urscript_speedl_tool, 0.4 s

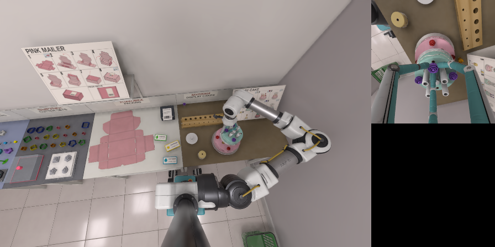R 274 862 345, 16 99 -4, 69 -8 72, 19, tips 0 -16 198, 14 9 199, -13 8 199. Base. Camera 1112, 0 91 42, 100 1 0

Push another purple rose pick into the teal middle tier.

speedl(in_tool([0.003, 0.000, 0.023, 0.00, 0.00, 0.00]), a=5)
rq_move(249)
set_thumb([0.000, 0.000, 0.000])
set_index([0.000, 0.000, 0.000])
set_middle([0.000, 0.000, 0.000])
set_base([0.000, 0.000, 0.000])
